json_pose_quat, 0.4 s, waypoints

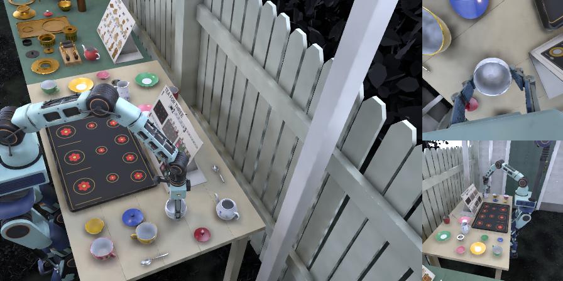R 540 -302 47, 0 1 -100, 30 95 1, 88. Base. Camera 127 -1208 1443, 36 61 -70, 90 -44 9
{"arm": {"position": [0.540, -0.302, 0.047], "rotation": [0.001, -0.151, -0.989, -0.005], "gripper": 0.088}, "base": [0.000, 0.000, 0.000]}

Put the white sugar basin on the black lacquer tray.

{"arm": {"position": [0.513, -0.164, 0.081], "rotation": [0.003, -0.088, -0.996, -0.001], "gripper": 0.082}}
